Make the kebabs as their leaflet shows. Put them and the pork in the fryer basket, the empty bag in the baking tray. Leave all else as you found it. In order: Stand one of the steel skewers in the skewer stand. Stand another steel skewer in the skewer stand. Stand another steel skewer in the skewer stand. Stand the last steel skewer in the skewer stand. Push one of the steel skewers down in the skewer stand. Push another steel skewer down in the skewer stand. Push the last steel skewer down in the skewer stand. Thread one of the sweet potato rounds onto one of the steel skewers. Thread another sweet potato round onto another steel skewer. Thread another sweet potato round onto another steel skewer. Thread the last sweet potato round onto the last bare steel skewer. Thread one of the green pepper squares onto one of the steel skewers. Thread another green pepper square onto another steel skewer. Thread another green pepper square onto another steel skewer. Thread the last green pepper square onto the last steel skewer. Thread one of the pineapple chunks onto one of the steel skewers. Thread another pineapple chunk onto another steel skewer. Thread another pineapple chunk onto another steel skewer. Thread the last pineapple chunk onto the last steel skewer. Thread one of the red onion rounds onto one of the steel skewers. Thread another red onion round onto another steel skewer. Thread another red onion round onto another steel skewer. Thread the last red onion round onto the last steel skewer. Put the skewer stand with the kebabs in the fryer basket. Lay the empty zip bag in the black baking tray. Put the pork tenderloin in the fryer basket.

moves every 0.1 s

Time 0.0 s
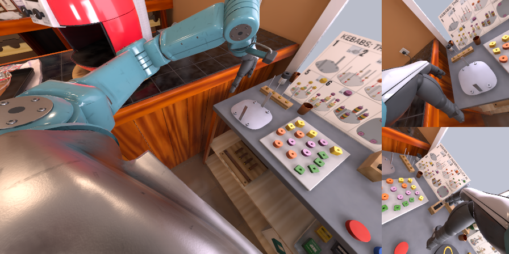C555 R630551256500600500564500576096t515488623i521606624m504606625e621545177 L546569347500600500436500424096t515512623i521394624m504394625e464549344 E540555

hold
Lm500502500
Li498500500m500519499
Li496500500m500544485
Li495500500m501555462
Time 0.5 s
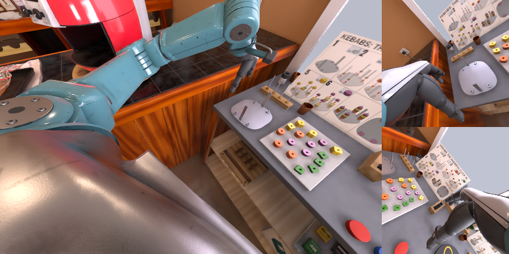C555 R630551256500600500564500576096t515488623i521606624m504606625e621545177 L546569347500600500436500424086t515512623i518395624m504427618e464549344 E540555

Lm502542456
Li498500500m502518468
hold
Lm500501494
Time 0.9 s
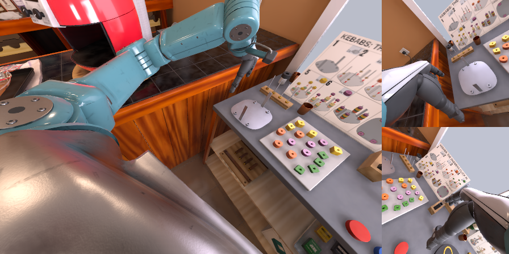C555 R630551256500600500564500576096t515488623i521606624m504606625e621545177 L546569347500600500436500424072t515512623i516395624m506456578e464549344 E540555

Lm500500496
Rm500498500
Ri498500500m500481499
Ri496500500m500456485
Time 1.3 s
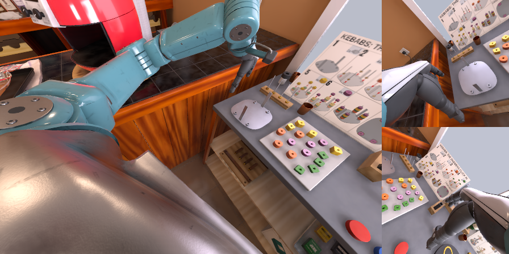C555 R630551256500600500564500576096t515488623i520606624m504594625e621545177 L546569347500600500436500424072t515512623i516395624m506456575e464549344 E540555

Ri495500500m501445462
Rm502458456
Ri498500500m502482468
hold
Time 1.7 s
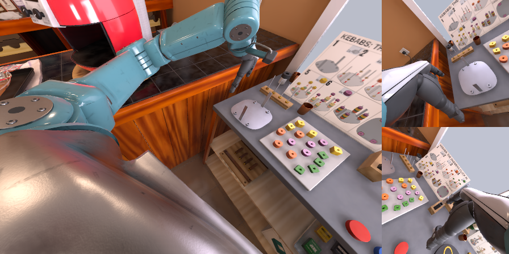C555 R630551256500600500564500576072t515488623i516604624m506544580e621545177 L546569347500600500436500424072t515512623i516395624m506456575e464549344 E540555

Rm500499494
Ri499499500m500500496
R500497500t500506501i499494501 L500497500t500494501i500506501
R500492500t500511501i500489501m500500498 L500492500t500489501i500511501
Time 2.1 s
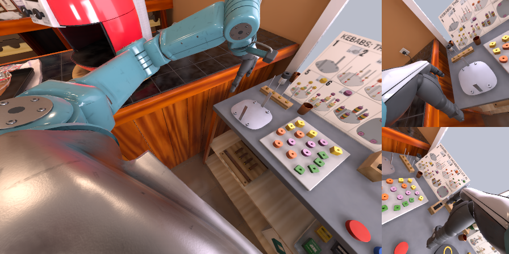C555 R630551256500600500565500576066t515491624i515601625m506544575e621545178 L546568347500600500436500424066t515509624i516399625m506456575e464549344 E540555

R500492500t500512501i500486501 L500492500t500488501i500512501
Rt500513500i500487500 L500496500t500489499i500512495
Rt500512500i500487500 Lt500489494i500513487
Rt500513500i500488500 Lt500488486i500513483
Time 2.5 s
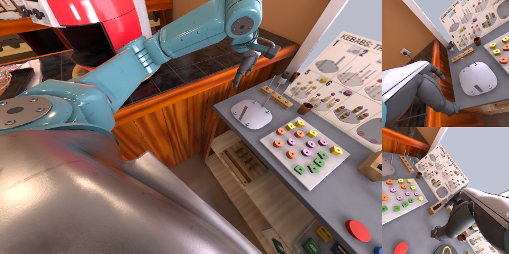C555 R630549256500600500565500576042t515507624i515584625m506544574e621544179 L546566347500600500436500424041t516493621i516417617m506456575e465548344 E540555

Rt500513500i500487500 Lt500489484i500510488
R500499500t500512500i500488500 L500499500t500491488i501510495
R499494500t500510500i500488500e499493498 L500495500t501489494i501510499e502500498
R499487499t500509500i500495500e498485497 L500488499t501490498i501511500e503497495
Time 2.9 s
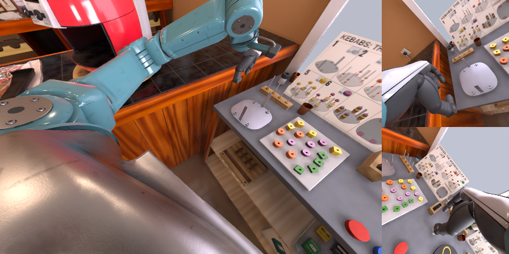C555 R630548256500600500564500576021t515521624i515569625m506544574e621544179 L546566347500600500435500424021t516480607i517430608m506456575e465549344 E540555

R499481499t500509500i500495500e497478496 L499480499t502489499i501506499e503491493
R500476499t500504499i500493499e497475497 L499475499i501506500e503486493
R500472500t500499500i500499500e497473500 L500472500t501495500e504483493
R500473500t500502500i500499500e497474500 L500474500t500499500i500501500e504482493
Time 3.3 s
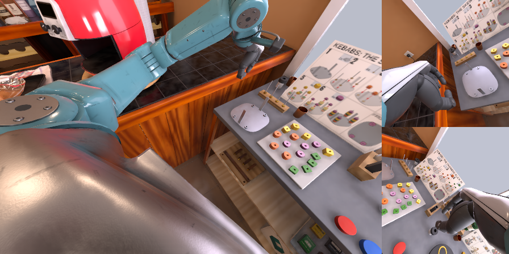C555 R632547258500600500564500577014t515525624i515565625m506544574e622543181 L548564350500600500435500424009t518470607i518437608m506456575e469552343 E540555

R500477500t501513497i502488497m500500499e497476498 L500477500t500501499i501505498m500500498e501482494
R500479500t503527491i504475490m500500497e497478497 L500480500t500494496i502511495m500500497e501483494
R500480500t499500501i499502501m500500501e497478497 L500480500t500499500i500501500m500501500e501483494
R500479500t499491503m500500501e497477498 L500479500t500498500i500499500m500500501e501483494
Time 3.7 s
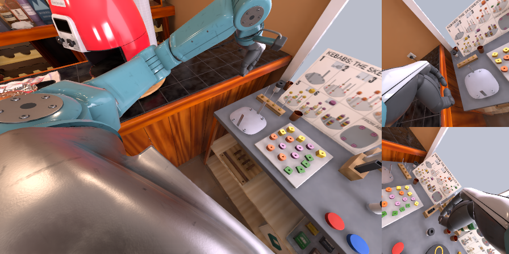C555 R634547260500600500564500576000t516537622i517556623m506544573e623542182 L550564352500600500436500424003t518468605i519442606m506457573e472554343 E540555

R500478500i498513504m500500502e497476498 L500478500t500501502i499494503m500500502e501482494
R500478501e497476498 L501478500e502482494
R501478501e497476498 L501478501e502482494
R501480501e497476498 L500480501e502484494
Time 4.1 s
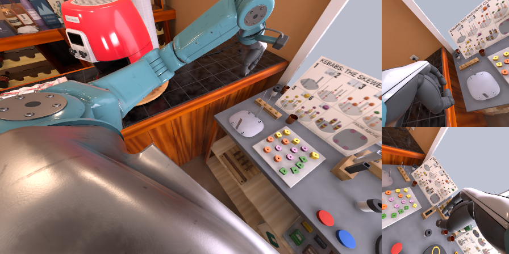C555 R636548263500600500564500576010t515529624i516564625m506544574e624542184 L552565354500600500435500424006t518468606i518438608m506456574e475556342 E540555

R501484500e497478496 L500484500e501487494
R500490500e498484496 L500490500e502493494
Le502500496
hold
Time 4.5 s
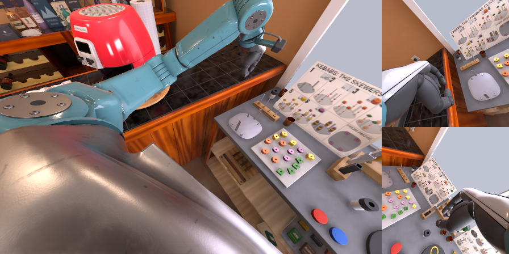C555 R637550264500600500564500576010t515529624i516565625m506544574e624541184 L553567355500600500436500424006t518468606i518438608m506456574e476558341 E540555

L501500500
hold
hold
R500499500
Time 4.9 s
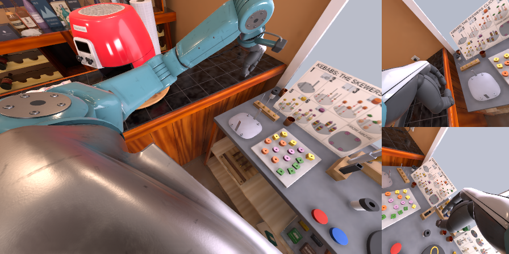C555 R637549264500600500564500576010t515529624i516565625m506544574e624541184 L553567355500600500436500424006t518468606i518438608m506456574e476559341 E540555

R499500502501500501500
R496503505502499504500
R491506508503499507500
R485508512505499511500
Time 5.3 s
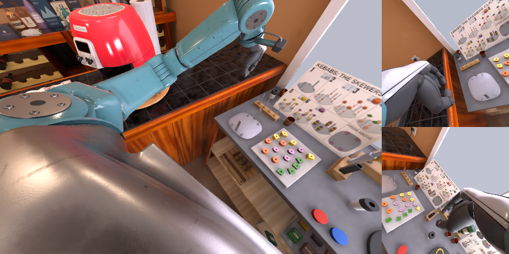C555 R634551266493600504564502577010t515529624i516565625m506544574e624542184 L553567355500600500436500424006t518468606i518438608m506456574e476559341 E540555

R481509515506499515500
R476510518508499519500e499508501
R472510520509499523500e499509501
R467509521510500527500e499511502
